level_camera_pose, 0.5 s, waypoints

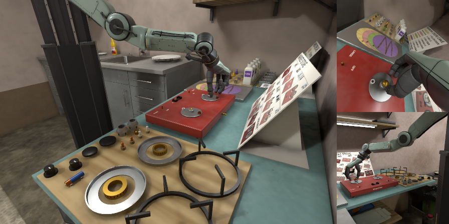R 222 288 829, 0 100 0, 77 0 64, 35, tips 18 27 149, 31 80 150, 8 81 150, -14 49 79. Base. Camera 373, -2 43 90, 100 4 0
R555572457500600500577500564035t500500500i500500500m500500500r500500500 B500500500

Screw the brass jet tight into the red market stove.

R553572458500600500577500564018t504506500
